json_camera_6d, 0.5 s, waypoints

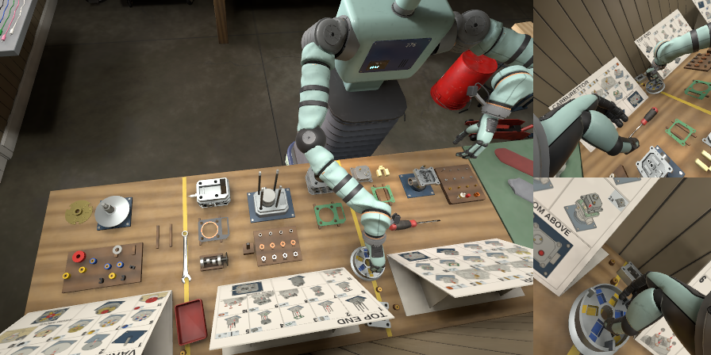R 339 270 899, 5 44 90, 9 89 -44, 24, tips 13 14 104, 13 64 105, 5 37 62. L 581 -90 840, -30 41 86, 3 -90 44, 30, tips 13 -18 105, 18 -61 105, 4 -60 105. Base. Camera 965, 5 -44 -89
{"right": {"position": [0.339, 0.270, 0.899], "rotation": [0.994, -0.106, -0.008, 0.091, 0.892, -0.443], "gripper": 0.024, "thumb": [0.013, 0.014, 0.104], "index": [0.013, 0.064, 0.105], "middle": [0.005, 0.037, 0.062]}, "left": {"position": [0.581, -0.090, 0.840], "rotation": [-0.952, -0.161, -0.261, 0.030, -0.896, 0.444], "gripper": 0.030, "thumb": [0.013, -0.018, 0.105], "index": [0.018, -0.061, 0.105], "middle": [0.004, -0.060, 0.105]}, "base": [0.000, 0.000, 0.000]}

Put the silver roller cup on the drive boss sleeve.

{"right": {"position": [0.339, 0.281, 0.920], "rotation": [0.995, -0.100, -0.017, 0.082, 0.895, -0.437], "gripper": 0.024, "thumb": [0.013, 0.014, 0.104], "index": [0.013, 0.064, 0.105], "middle": [0.005, 0.037, 0.063]}, "left": {"position": [0.581, -0.090, 0.840], "rotation": [-0.952, -0.161, -0.261, 0.030, -0.896, 0.444], "gripper": 0.030, "thumb": [0.013, -0.018, 0.105], "index": [0.018, -0.060, 0.105], "middle": [0.004, -0.061, 0.105]}, "base": [0.000, 0.000, 0.000]}
